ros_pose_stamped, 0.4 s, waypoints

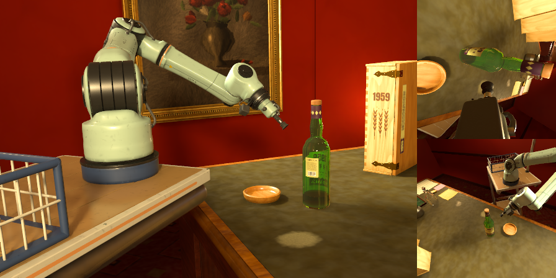R 718 -296 227, -3 -71 -71, -2 -71 71, 40. Camera -445 -675 441, 86 47 -19, 47 -88 -5
pose: {position: {x: 0.7177, y: -0.2956, z: 0.2266}, orientation: {x: 0.924, y: -0.014, z: -0.008, w: 0.383}}
gripper: {position: 0.0400}

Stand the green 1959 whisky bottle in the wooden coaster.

pose: {position: {x: 0.7165, y: -0.3440, z: 0.2085}, orientation: {x: 0.924, y: -0.016, z: -0.005, w: 0.381}}
gripper: {position: 0.0000}
